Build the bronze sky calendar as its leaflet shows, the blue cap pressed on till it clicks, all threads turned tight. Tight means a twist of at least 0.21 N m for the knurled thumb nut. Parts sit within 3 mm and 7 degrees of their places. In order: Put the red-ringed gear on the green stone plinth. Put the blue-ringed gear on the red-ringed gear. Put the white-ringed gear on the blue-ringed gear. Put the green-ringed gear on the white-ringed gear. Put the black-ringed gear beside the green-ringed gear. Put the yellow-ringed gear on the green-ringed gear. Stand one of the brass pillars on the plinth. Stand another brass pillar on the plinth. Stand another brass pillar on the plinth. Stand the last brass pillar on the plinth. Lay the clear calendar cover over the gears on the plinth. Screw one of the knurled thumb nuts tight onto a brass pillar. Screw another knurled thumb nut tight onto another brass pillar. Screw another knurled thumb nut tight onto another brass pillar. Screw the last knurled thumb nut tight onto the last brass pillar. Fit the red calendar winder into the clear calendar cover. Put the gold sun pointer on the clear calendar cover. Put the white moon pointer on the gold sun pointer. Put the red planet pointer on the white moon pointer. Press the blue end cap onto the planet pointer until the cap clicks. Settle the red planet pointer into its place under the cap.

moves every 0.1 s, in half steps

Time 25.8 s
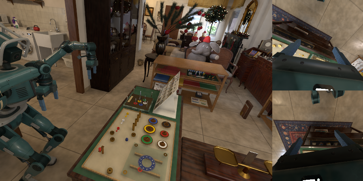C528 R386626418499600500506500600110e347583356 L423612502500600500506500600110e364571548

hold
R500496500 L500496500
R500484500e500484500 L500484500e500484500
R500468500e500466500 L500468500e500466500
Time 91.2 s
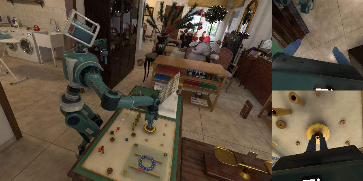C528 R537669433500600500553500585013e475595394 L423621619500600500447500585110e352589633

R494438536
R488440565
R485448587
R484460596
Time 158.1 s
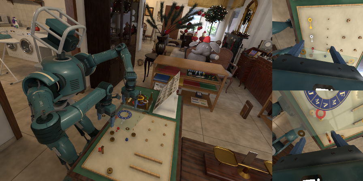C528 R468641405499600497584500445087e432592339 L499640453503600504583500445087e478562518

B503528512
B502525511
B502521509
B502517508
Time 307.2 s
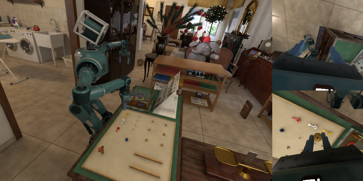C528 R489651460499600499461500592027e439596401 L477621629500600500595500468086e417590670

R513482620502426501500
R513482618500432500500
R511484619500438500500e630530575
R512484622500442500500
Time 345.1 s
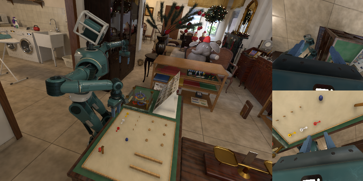C528 R477646428499600502452501412043e407585403 L477621629500600500595500468086e417590670

R473500395497488501500
R472500396498488499500e457492516
R473500395498490499500e467498512
R475500396498490499500e479502508
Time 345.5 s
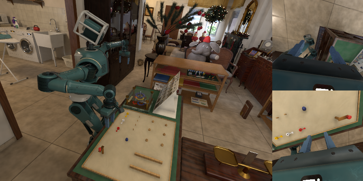C528 R471646404499600501460501409043e397583406 L477621629500600500595500468086e417590670

R473502395498490499500
R473506395498492499500
R476514405499494502500
R481524423499494502500
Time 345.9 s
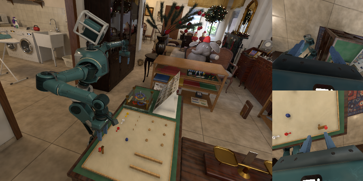C528 R465648382499600501465501406043e396583406 L477621629500600500595500468086e417590670

R487530448
R496526476498498499500
R500518496
R502510501
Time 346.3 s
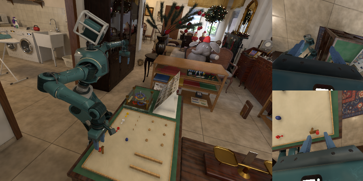C528 R464653375499600501467500406043e397583406 L477621629500600500595500468086e417590670

R502506501
Re497506501
hold
hold
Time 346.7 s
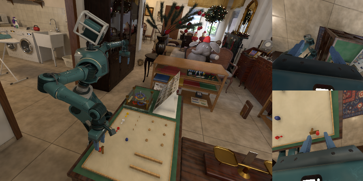C528 R464654375499600500467500406043e397584406 L477621629500600500595500468086e418590670

hold
hold
R500508500
R499518502
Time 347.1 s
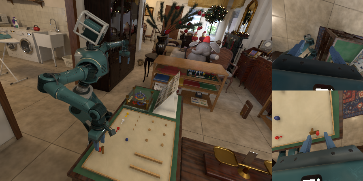C528 R464655375499600500467500406043e397584406 L477621629500600500595500468086e418590670

R498530503
R498538503501498498500
R499532502
R500522500
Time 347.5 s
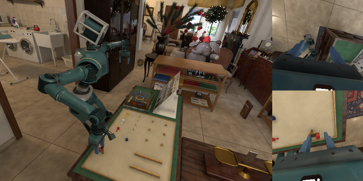C528 R463662375500600501468501405043e398584405 L477621629500600500595500468086e418590670

hold
R498502499
R498500499
hold
R500500500500500500460
R500500500500500500460
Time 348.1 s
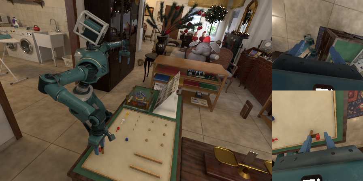C528 R463663375500600501468501405043e398585405 L477621629500600500595500468086e418590670

R500500500500500500460
R500500500500500500466
hold
hold
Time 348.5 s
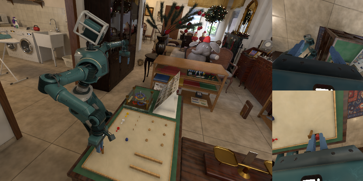C528 R463663375500600501468501405013e398585405 L477621629500600500595500468086e418590670

hold
hold
R500498500
R500490500
R500476500
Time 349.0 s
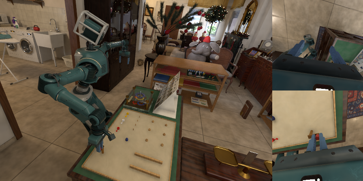C528 R463662375500600501468501405012e398584405 L477621629500600500595500468086e418590670

R499452502e491498504
R502434508e484498507
R513434536
R525442567499500502500
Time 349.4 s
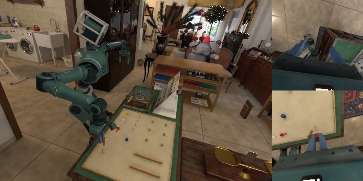C528 R465648381500600500468500405012e395583407 L477621629500600500595500468086e418590670

R532460585
R536476595e510504495
R538486598
R538490598
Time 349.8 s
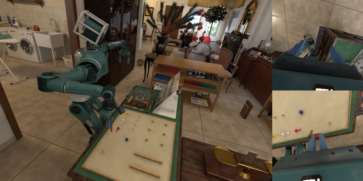C528 R473643401500600499468499405012e397583406 L477621629500600500595500468086e418590670

R537492600
R537492600
R537490600
R537490600
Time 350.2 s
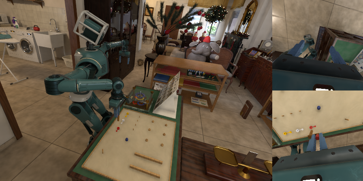C528 R481641424500600499468499405012e407584403 L477621629500600500595500468086e418590670

R537490600
R538492598
R538492598
R537490600
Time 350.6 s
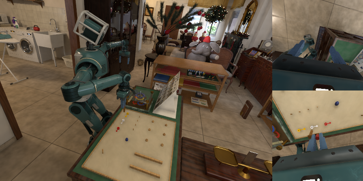C528 R488639443499600499468499405012e427591400 L477621629500600500595500468086e418590670

R537490600
R538490598e619532523
R538490598502502501500
R538488598
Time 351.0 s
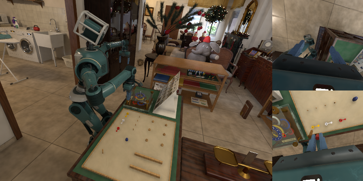C528 R498637468499600499467499405012e454598406 L477621629500600500595500468086e418590670

R537490600
R537492600e601504564
R537494600e590484567
R537496597e580472572
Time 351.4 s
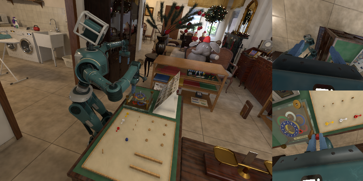C528 R506635490499600499467499405012e477599421 L477621629500600500595500468086e418590670

R533506588502498501500e563482562
R525518567
R515522537
R504520512
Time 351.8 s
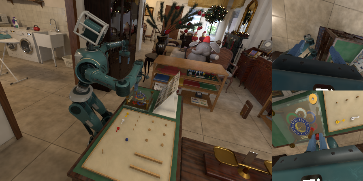C528 R510639502498600499468499405012e487597432 L477621629500600500595500468086e418590670

R500514500
R500508500
hold
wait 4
R500502500
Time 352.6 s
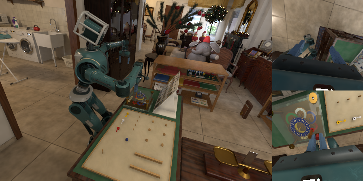C528 R510640502499600500468499405012e487598432 L477621629500600500595500468086e418590670

R501508498499500497500
R501508498
R500506500
R499506502
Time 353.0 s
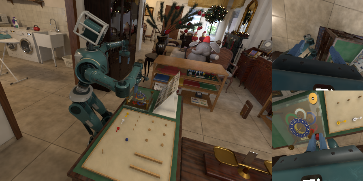C528 R510642502500600499468499405012e487599432 L477621629500600500595500468086e418590670

R500508500
R500510500
R500510500
R500510500
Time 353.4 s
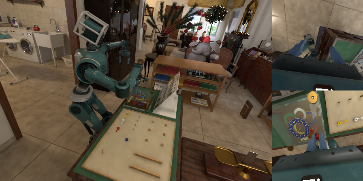C528 R510644502500600499468499405012e487600432 L477621629500600500595500468086e418590670

R500510500
R498510499
R498510499
R500510500
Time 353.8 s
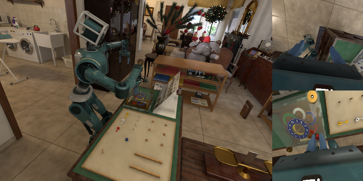C528 R510646502500600499468499405012e486601432 L477621629500600500595500468086e418590670

R501510498
R500512500
R500512500
R500510500
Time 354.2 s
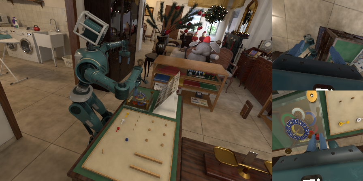C528 R510649502500600499468499405012e486602432 L477621629500600500595500468086e418590670

R500510500
R500510500
R500510500
R500510500
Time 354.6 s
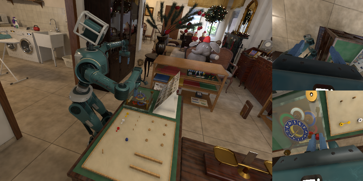C528 R510651502500600499468499405012e486603432 L477621629500600500595500468086e418590670

R500510500
R500508500
hold
hold
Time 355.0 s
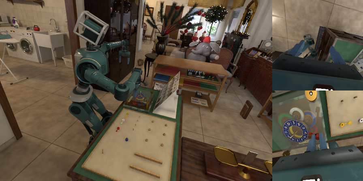C528 R510653502500600499468499405012e486604431 L477621629500600500595500468086e418590670

R500502500500500500526
hold
hold
hold
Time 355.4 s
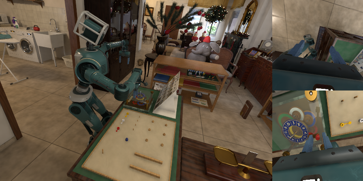C528 R510653502500600499468499405036e486604431 L477621629500600500595500468086e418590670

hold
hold
R500498500
R500488500
R499476497
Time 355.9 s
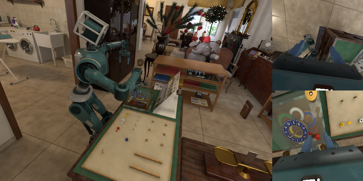C528 R510652502500600499468499405038e486603431 L477621629500600500595500468086e418590670

R494464487500508500500
R488460474500518500500
R482476461500526500500
R477500453500532500500
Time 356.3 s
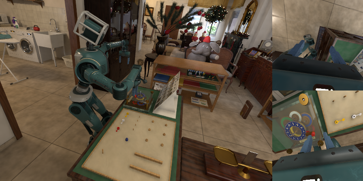C528 R508645497500600499457500410038e483600427 L477621629500600500595500468086e418590670

R478514456500536500500
R482518461500538500500
R482520464502538501500
R482520464502536501500
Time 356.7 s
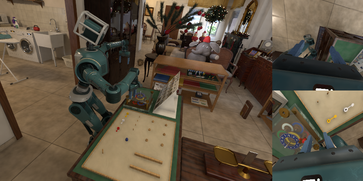C528 R503648488500600500433500426038e474602419 L477621629500600500595500468086e418590670

R483520466500536500500
R485522467500536500500
R487526468499536502500
R485530470501536503500
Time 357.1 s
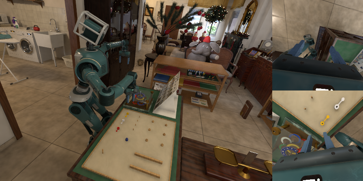C528 R500653480500600500415500447038e466602413 L477621629500600500595500468086e418590670

R488536474500536500500e469496481
R489542477500536500500e469500481
R491550480500534500500
R494556487500532500500
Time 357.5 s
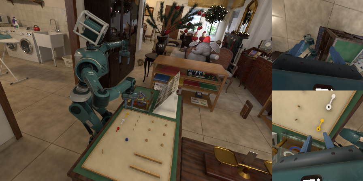C528 R497663475499600500404500472038e460603410 L477621629500600500595500468086e417590670

R498544492500520500500
R499526497
R500514500
R500508500
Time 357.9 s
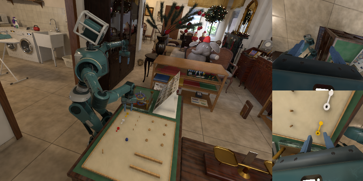C528 R497670474500600500402500480038e459606409 L477621629500600500595500468086e417590670

hold
hold
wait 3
R499506502
R499514502501500498500
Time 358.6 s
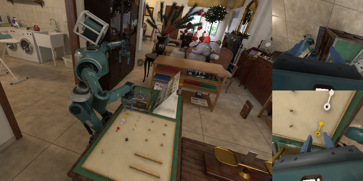C528 R497671474500600500402500480038e459606409 L477621629500600500595500468086e418590670

R499524502
R497530501500498500500
R499526502
R500518500
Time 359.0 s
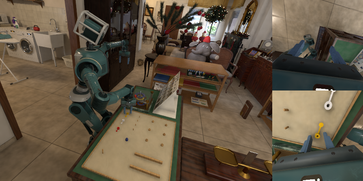C528 R496676474500600501402500479038e459608410 L477621629500600500595500468086e418590670

hold
R500502500
hold
hold
R500500500500500500462
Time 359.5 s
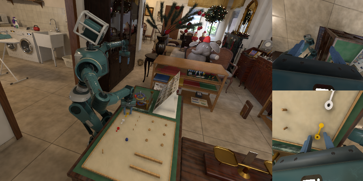C528 R496677474500600501402500479038e459608410 L477621629500600500595500468086e418590670

hold
hold
hold
hold
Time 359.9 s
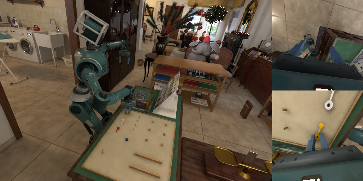C528 R496677474500600501402500479017e459608410 L477621629500600500595500468086e418590670

hold
R500498500
R500490500
R500478500500498500500
R502458501500490500500
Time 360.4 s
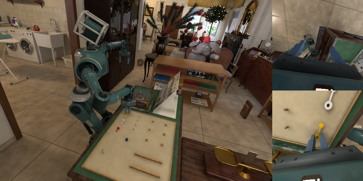C528 R496675474500600501402500479016e459607410 L477621629500600500595500468086e418590670

R503438507500476500500
R508420517500454500500
R517410529500436500500e538474518
R526416546499424502500e558478531
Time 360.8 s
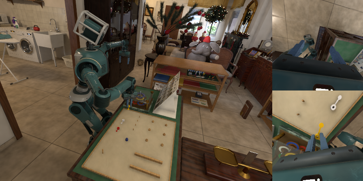C528 R499658478500600501414501449016e463603411 L477621629500600500595500468086e418590670

R533430558499418502500e572482546
R537448567500418500500
R541460572500416500500
R545470576500416500500
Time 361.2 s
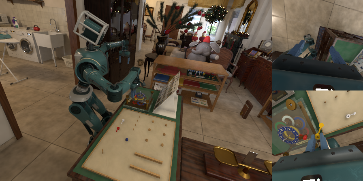C528 R507646492498600500461500408016e479600423 L477621629500600500595500468086e418590670

R547474580500416500500
R547478585500420500500
R548482586501426498500
R543496575501442498500
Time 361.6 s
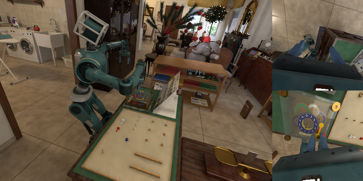C528 R517641511498600499521500402016e493598442 L477621629500600500595500468086e418590670

R534508556501460498500
R519516530501478498500
R506516509
R502512501
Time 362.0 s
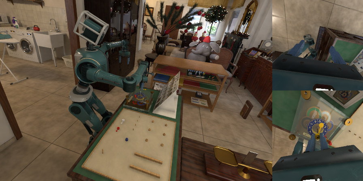C528 R522643519498600499540500408016e496599449 L477621629500600500595500468086e418590670

R500508500
hold
R500502500
hold
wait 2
